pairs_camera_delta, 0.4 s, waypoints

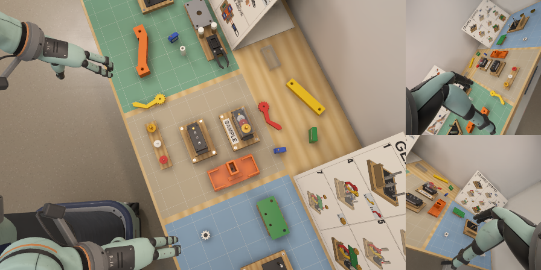R -97 183 552, 3 22 98, 100 -7 -2, 81, tips 13 -10 103, 18 89 104, 3 89 105. L -241 -125 680, 3 22 98, -100 7 2, 81, tips 13 10 103, 18 -89 104, 3 -90 105. Base. Camera 1680, -3 -22 -98

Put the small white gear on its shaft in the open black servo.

R: position x=+9 y=-5 z=+7 rotation rx=-0.4 ry=-0.5 rz=+0.1 | L: position x=+9 y=-5 z=+7 rotation rx=-0.4 ry=-0.5 rz=+0.1 | base forward=-14 left=-9 turn_left=+0.0
